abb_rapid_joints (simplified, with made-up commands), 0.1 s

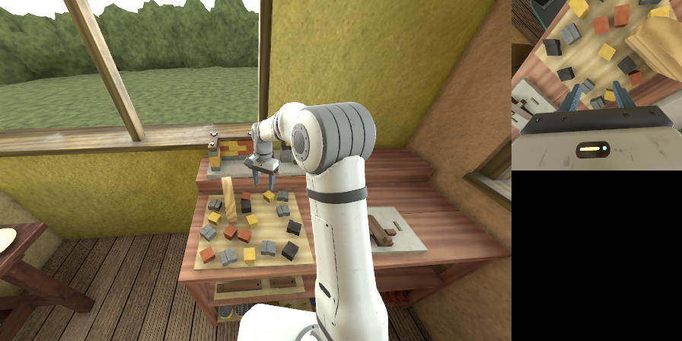R joints -23 28 93 0 66 47, 546 201 237, -12 -5 -99, 41 91 -10, 60. Torso joints 531. Base. Head 8 39. Camera 8 161 753, 77 10 -63, 13 -99 0
MoveAbsJ [-22.5,27.8,93.4,0.0,66.4,47.1], v10, fine, tool0;
g_MoveTo 60.3;
Set_torso [531.0];
Set_base [0.0,0.0,0.0];
Set_head [7.7,39.4];

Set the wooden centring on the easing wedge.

MoveAbsJ [-26.4,31.0,86.6,1.1,70.4,37.9], v300, fine, tool0;
Set_base [0.2,0.0,0.0];
